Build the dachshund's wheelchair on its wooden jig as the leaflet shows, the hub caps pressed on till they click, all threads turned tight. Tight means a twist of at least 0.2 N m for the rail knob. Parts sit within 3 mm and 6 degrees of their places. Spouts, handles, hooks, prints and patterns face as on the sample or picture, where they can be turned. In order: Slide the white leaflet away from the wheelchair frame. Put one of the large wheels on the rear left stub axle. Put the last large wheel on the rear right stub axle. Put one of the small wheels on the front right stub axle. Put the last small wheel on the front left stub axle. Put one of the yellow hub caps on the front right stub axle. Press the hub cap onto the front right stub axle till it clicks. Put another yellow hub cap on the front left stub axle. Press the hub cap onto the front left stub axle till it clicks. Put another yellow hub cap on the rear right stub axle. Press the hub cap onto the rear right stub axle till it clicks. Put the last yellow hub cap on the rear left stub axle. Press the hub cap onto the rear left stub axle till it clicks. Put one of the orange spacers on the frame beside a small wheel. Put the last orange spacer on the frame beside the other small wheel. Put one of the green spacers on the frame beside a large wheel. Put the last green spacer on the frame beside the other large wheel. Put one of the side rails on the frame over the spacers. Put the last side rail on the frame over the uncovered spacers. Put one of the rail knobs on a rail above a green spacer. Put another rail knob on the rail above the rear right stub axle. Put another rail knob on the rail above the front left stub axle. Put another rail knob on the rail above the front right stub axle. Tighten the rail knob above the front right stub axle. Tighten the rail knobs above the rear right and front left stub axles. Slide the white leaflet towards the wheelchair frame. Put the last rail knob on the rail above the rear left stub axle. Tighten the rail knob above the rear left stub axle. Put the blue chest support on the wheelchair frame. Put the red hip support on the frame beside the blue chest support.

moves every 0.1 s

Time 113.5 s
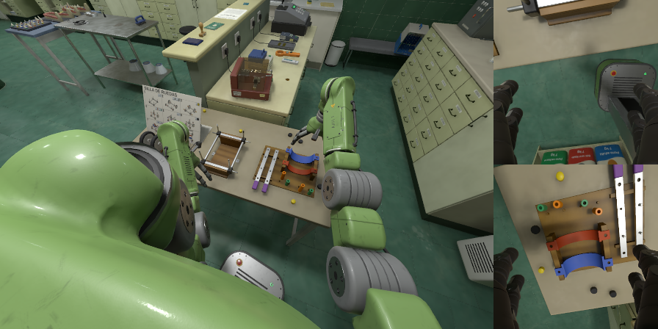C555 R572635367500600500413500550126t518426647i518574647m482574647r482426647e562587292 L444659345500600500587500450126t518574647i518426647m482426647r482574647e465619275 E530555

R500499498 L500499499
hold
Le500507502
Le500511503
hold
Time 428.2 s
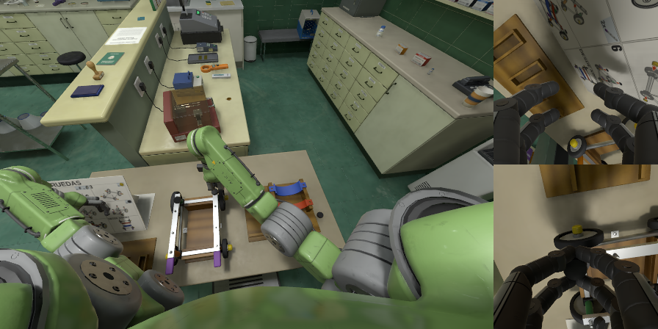C556 R474648326500600500502500400000t519494646i518506646m482506645r482494645e528606274 L363656294515599494541500591038t518527646i518473646m482473646r482527647e420598258 E492556

R497497496500496500500
R500499498
hold
hold
R502499499
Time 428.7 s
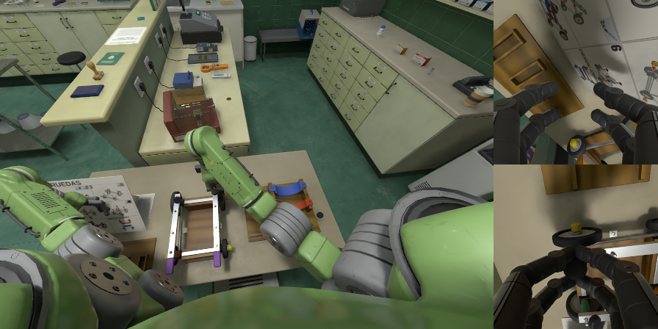C556 R473648325500600500504500400000t519494646i518506646m482506645r482494645e528605274 L363656294515599494541500591038t518527646i518473646m482473646r482527647e420598258 E492556

R501494499e499496501 L501494499e499495501
R501487499e499489501 L501487499e499488501
R501483499e499484501 L501483499e499484500
R502486499e500485501 L502485499e499486500
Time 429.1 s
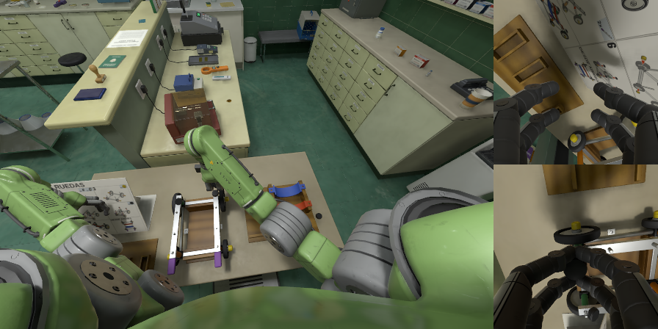C556 R473647325500600500504500400000t519494646i518506646m482506645r482494645e528606274 L363656294514599494541500591038t518527646i518473646m482473646r482527647e420598258 E492556

R502492499 L502491499e499492501
hold
hold
hold
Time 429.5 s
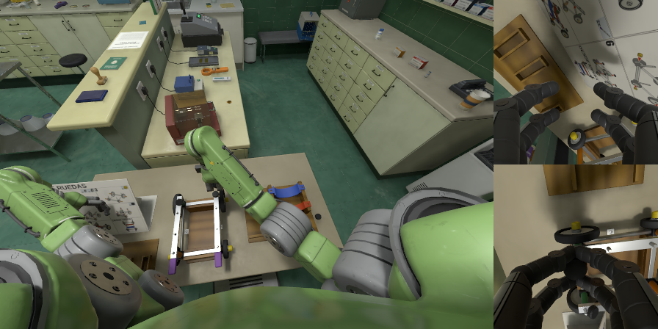C556 R474648325500600500504500400000t519494646i518506646m482506645r482494645e528605274 L363656294515599494541500591038t518527646i518473646m482473646r482527647e420598258 E492556

hold
hold
B496504502
B488513505
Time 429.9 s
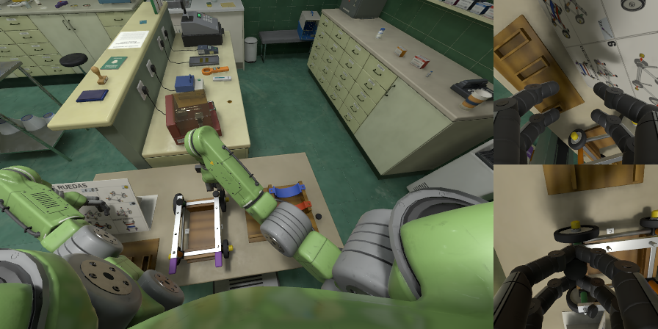C556 R473648325500600500504500400000t519494646i518506646m482506645r482494645e527605273 L363656293514599493541500591038t518527646i518473646m482473646r482527647e420598257 E492556

B478524508
B470533512
B464539515
B460543516
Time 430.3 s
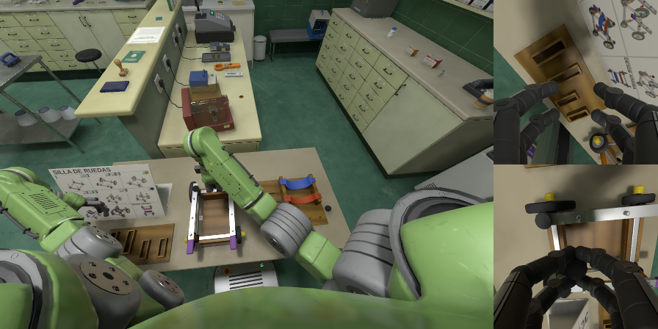C556 R473647324500600500504500400000t519494646i518506646m482506645r482494645e530605275 L363656293514599494541500591038t518527646i518473646m482473646r482527647e422598260 E492556

B459544516
B461541515
B466535513
B474528511
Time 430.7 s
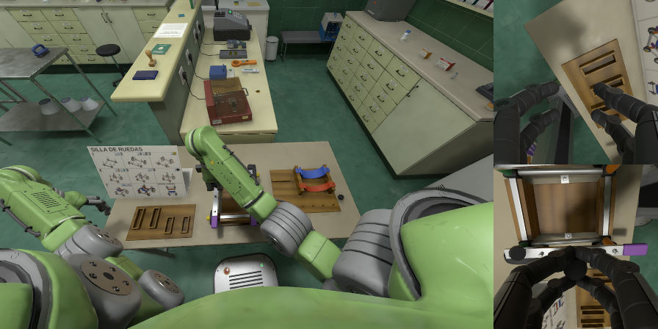C556 R475647326501600500504500400000t519494646i518506646m482506645r482494645e531605277 L364656295515599494541499591038t518527646i518473646m482473646r482527647e424598261 E492556

B483519508
B492509503
R502501503499500501500
hold
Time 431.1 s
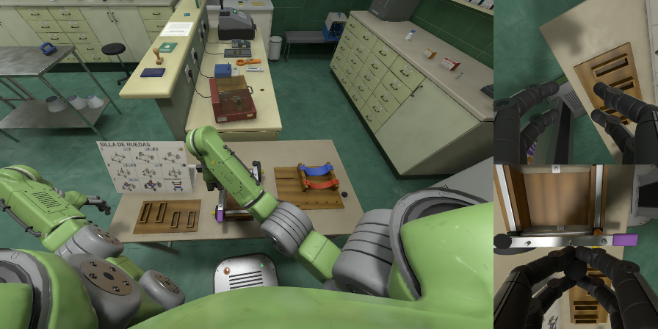C556 R474647326500600500504500400000t519494646i518506646m482506645r482494645e529605275 L364656294515599494541500591038t518527646i518473646m482473646r482527647e422598258 E492556

R502500502
hold
hold
hold
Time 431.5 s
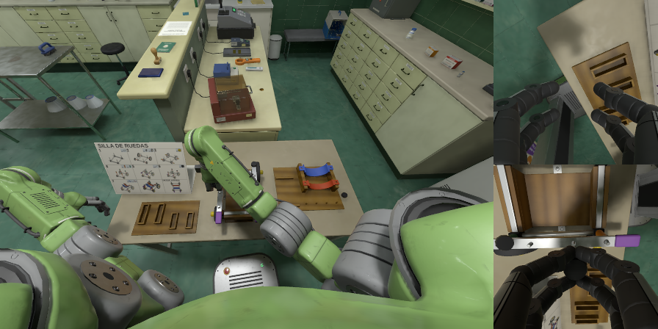C556 R473647325500600500504500400000t519494646i518506646m482506645r482494645e528605274 L363656293515599494541500591038t518527646i518473646m482473646r482527647e420598257 E492556

hold
hold
hold
R503506494 L502499500
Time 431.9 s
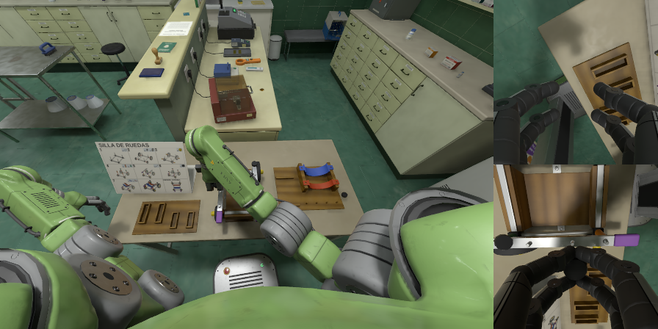C556 R474648325500600500504500400000t519494646i518506646m482506645r482494645e528605274 L363656294514599494541500591038t518527646i518473646m482473646r482527647e420598258 E492556

R502512485
R502517476
R503520471
R504521473
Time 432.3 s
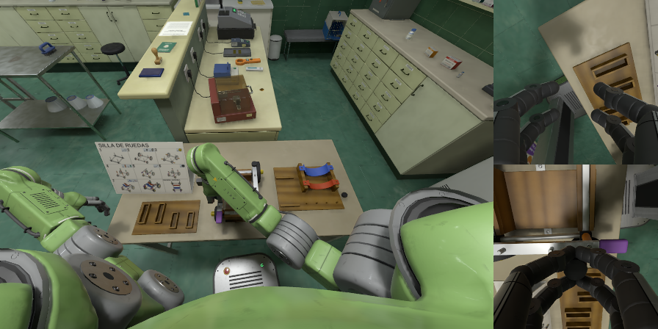C556 R474656315500600500504500400000t519494646i518506646m482506645r482494645e532611268 L363656294515599494541500591038t518527646i518473646m482473646r482527647e420598258 E492556

R503519480
R502515489
R501512496
R501506499
